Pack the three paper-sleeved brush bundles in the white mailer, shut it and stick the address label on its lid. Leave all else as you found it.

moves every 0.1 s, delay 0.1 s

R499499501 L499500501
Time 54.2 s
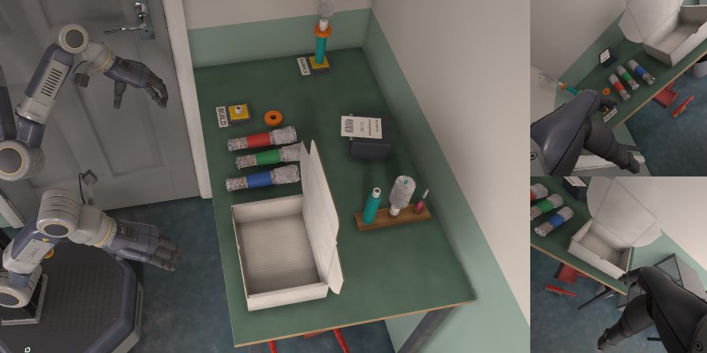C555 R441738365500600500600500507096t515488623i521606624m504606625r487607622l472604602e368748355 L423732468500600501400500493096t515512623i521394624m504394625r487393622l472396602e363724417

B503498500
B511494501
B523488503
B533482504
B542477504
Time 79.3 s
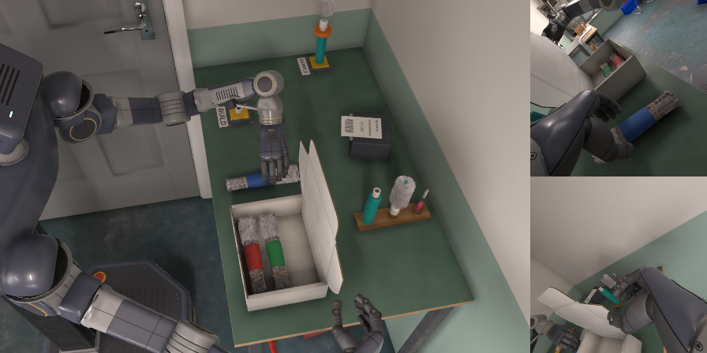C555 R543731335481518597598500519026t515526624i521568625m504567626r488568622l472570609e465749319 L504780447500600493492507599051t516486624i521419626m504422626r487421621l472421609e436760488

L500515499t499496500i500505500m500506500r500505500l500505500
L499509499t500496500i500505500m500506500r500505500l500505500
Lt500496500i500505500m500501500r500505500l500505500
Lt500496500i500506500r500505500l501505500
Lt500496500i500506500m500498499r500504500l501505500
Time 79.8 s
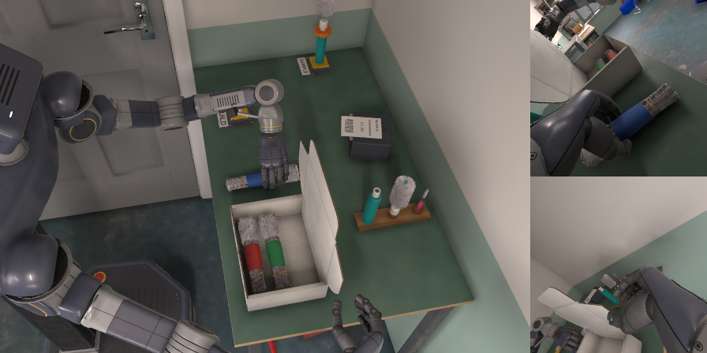C555 R543731335481518597598500519026t515526624i521568625m504567626r488568622l472570609e465749319 L504784447500600493492507599040t515481624i521426626m504426626r487428621l472428609e435762487

Lt500495500i500501500r500499500l500505500
Lt501490498i500505499m500504499r500501500l500501500
L499500500t501480495i500511497m500508499r500502500
L499500500t502472492i500517496m500509498r501504499
Lr501505499
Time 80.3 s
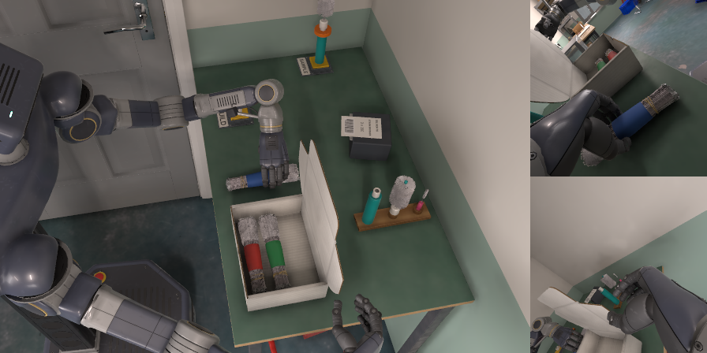C555 R543731335481518597598500519026t515526624i521568625m504567626r488568622l472570609e465749319 L504784447500600493492507599035t516478624i521428625m504428625r488429621l472432609e435762487

Lt502472492i500517496m500508498l500501500
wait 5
L499500501
hold
hold
L499496501500499500500
L498490500500497500500
L497481496498493499500e498497505
L496472491497488499500
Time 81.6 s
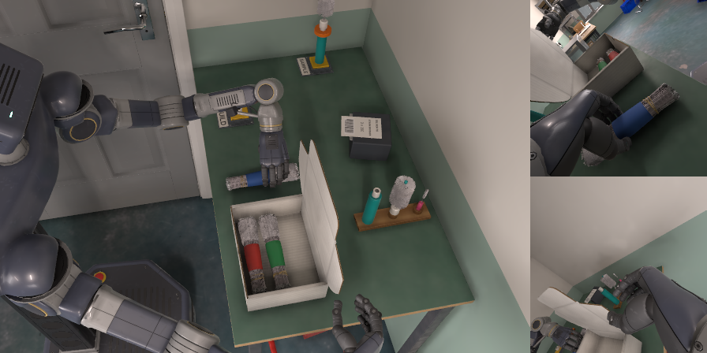C555 R543731335481518597598500519026t515526624i521568625m504567626r488568622l472570609e465749319 L504780447501600492487508599035t516478624i521428625m504428625r488429621l472432609e434761488

L495464486497482499500
L495461482496477499500
L496464477495474498500
L497469473495472498500
L499476469496472497500
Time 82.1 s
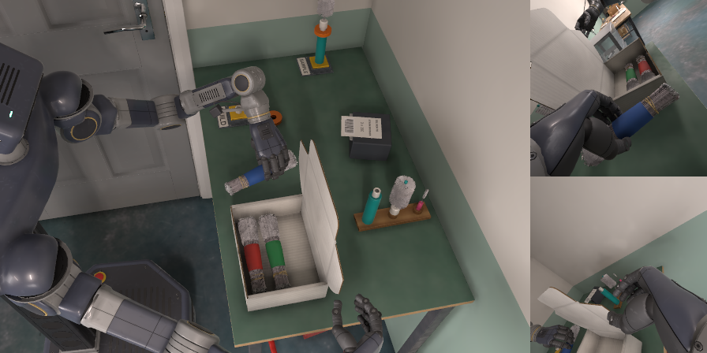C555 R543731335481518597598500519026t515526624i521568625m504567626r488568622l472570609e465749319 L502763437508599487452515586035t516479624i521428625m504428625r488429621l472432609e432764488

L502483466497472496500
L504490463498472496500
L507494462499472496500
L509497461498472495500
L512499461498471494500
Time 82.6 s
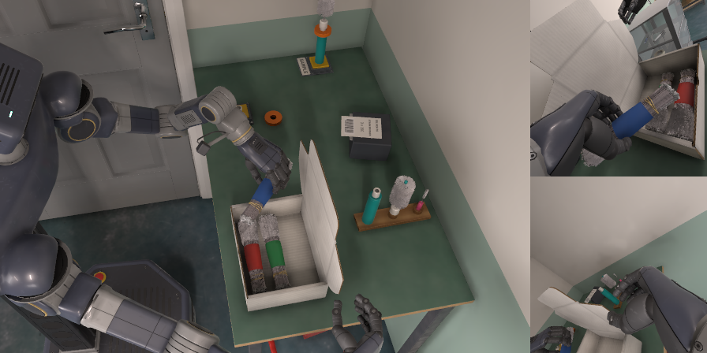C555 R543731335481518597598500519026t515526624i521568625m504567626r488568622l472570609e465749319 L506757418521597491416523550035t516479624i521428625m504428625r488429621l472432609e438766478

L514502462498471495500
L516505463498472495500e524491462
L517512468499475495500e519493465
L516518475499479496500t500471491i499516496m501508498r500504499
L513525484498485498500
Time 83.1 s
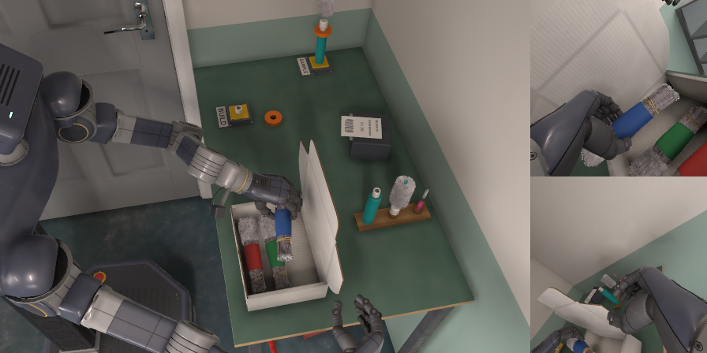C555 R543732335481518597598500519026t515526624i521568625m504567626r488568622l472570609e465749319 L516762397533594502406533500035t516479624i521428625m504429625r488429621l472432609e448763459

L510530492499491499500
L507533497500496499500
L504532500
L502527502e491509504
L500520502
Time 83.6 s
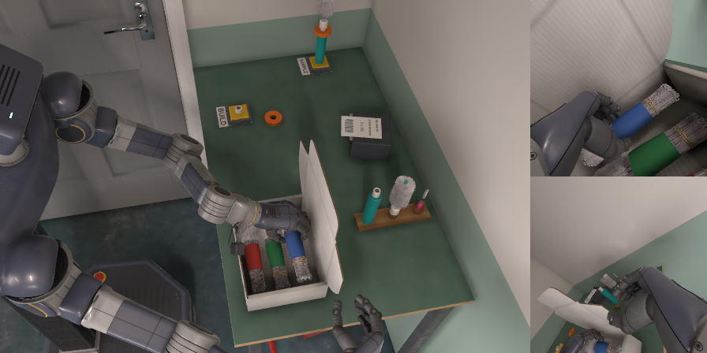C555 R543731335481518597598500519026t515526624i521568625m504567626r488568622l472570609e465749319 L520778394534594504406534492035t515478624i521428625m505428625r488429621l472432609e444769456

L499514501
L498512500500500501500
hold
L497503501l500502500
hold
hold
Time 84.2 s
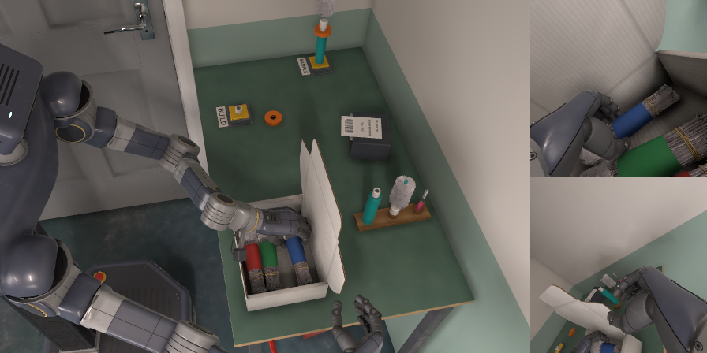C555 R543731335481518597598500519026t515526624i521568625m504567626r488568622l472570609e465749319 L520782394534594503406534492035t515478624i521428626m505428625r488429621l472432609e443770457

L496499501t500486497i500509498m500504499r500502500l500501500
L494493500t500499500i500501500m500501500r500500501l500499500
L492482499500500499500t500501500i500498500m500499500r500498500l500498500
L490471498500499498500t500502500i500497500m500497500r500497500l500496500
L489460495500499497500t500502500i500496500m500496500r500496499l500495500e514484494
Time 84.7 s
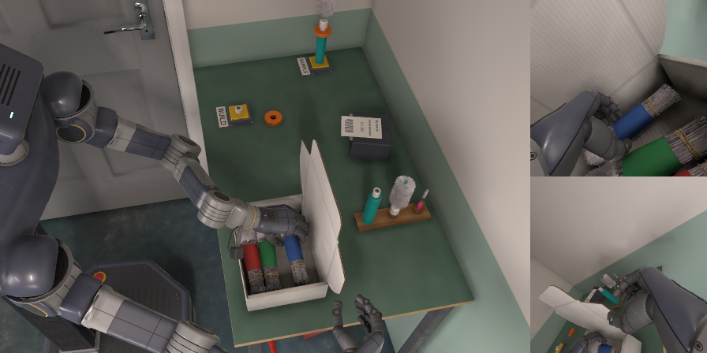C555 R543731335481518597598500519026t515526624i521568625m504567626r488568622l472570609e465749319 L517775394535594504407535491039t515480625i521426626m504427625r488427622l473430609e444769456

R498499503 L490453492500499496500t500505500i500496500m500496500r500496500l500490500
R497500509 L493446489501499494500i500498500r500497500
R496499515 L495443487502498493500t500502500
R495499521 L498441486501498493500e522465479
R494498525 L500441485501498493500t500499500e520462478
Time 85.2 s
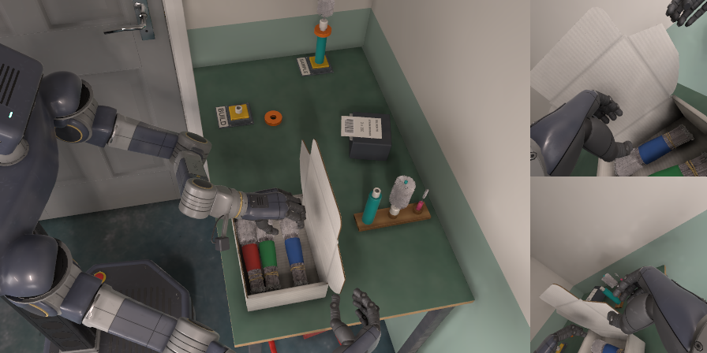C555 R542731342481518597598500519026t515526624i521568625m504567626r488568622l472570609e464753323 L515743386546589507412546489047t515485625i521423626m504423625r487423622l473421609e455754447

R493499528501500500500 L502440485501498492500e516461476
R493499529 L504441484501498492500e512461476
R493499529 L508443484501498492500e509461476
R494499528 L512447485501498493500e506462477
R495499525 L518455486501498493500
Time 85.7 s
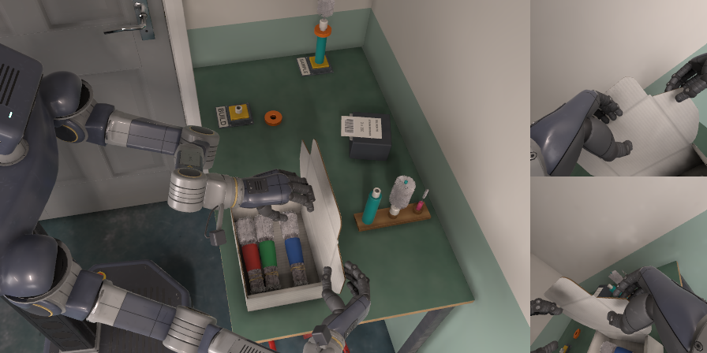C555 R539731355482517597598500519026t515526624i521568625m504567626r488568622l472570609e462760333 L520715378556582511419557487046t515484625i521423626m504423625r487423622l473421609e461732434

R495499520 L523464488500498493500
R496499513 L523476491500499495500
R498500507 L521486494500499496500
L517494497
L510498498500500498500
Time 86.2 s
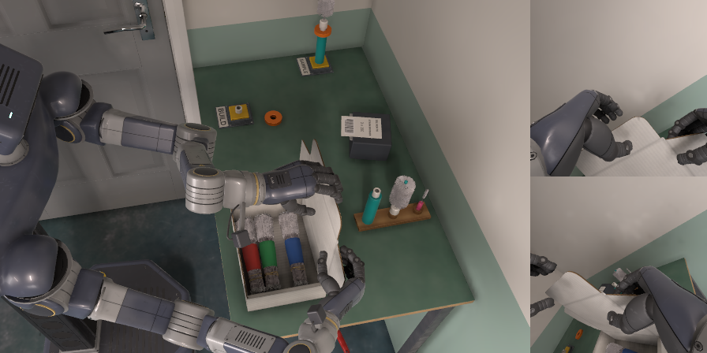C555 R538731361481517597598500519026t515526624i521568625m504567626r488568622l472570609e461762336 L532703373562577513424563485046t515484625i521423626m504423625r487422622l473421609e461723427

R498499501 L504500500
hold
hold
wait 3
R499498502
hold
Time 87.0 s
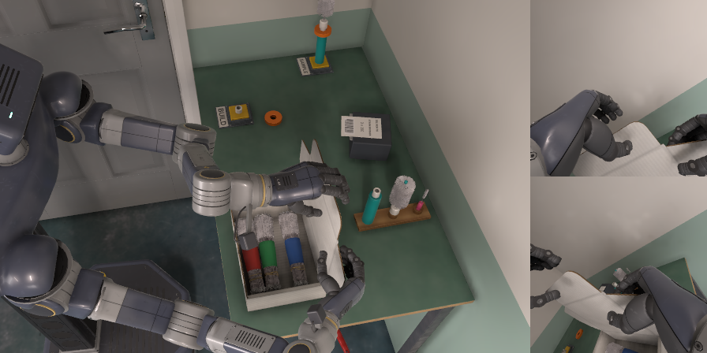C555 R538731362481517597598500519026t515526624i521568625m504567626r488568622l472570609e461762336 L533703373563577513425564485046t515484625i521423626m504423625r487422622l473421609e461723427

hold
hold
Rt500505500i500495500m500494500r500495500l500495500 L499503501
L499507501
Rt500505500i500494500r500494500l500495500 L498513501
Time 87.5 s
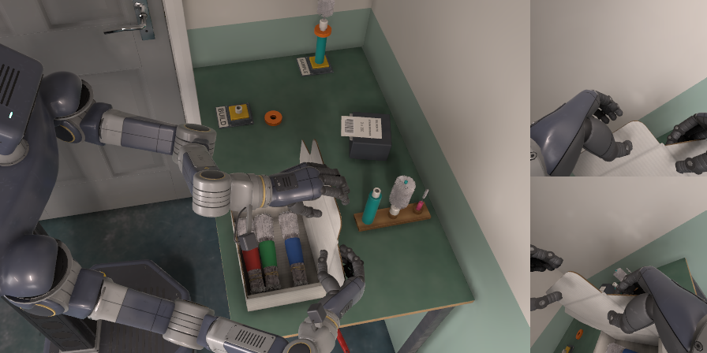C555 R538731362481517597598500519017t515530624i521563625m504562626r488564622l472566609e461762336 L533705373563577513425564486046t515484625i521423626m504423625r487422622l473421609e461724427

Rt500502499i500498499m500499499l500497500 L497517501
Rt501508498i500495499m500497499 L493518500
Rt501513496i500493498m500496498 L488516499
Rt501513496i500493498m500496499 L482512497e499509501
Rt499495502i500502501m500501501 L478509497e500504501
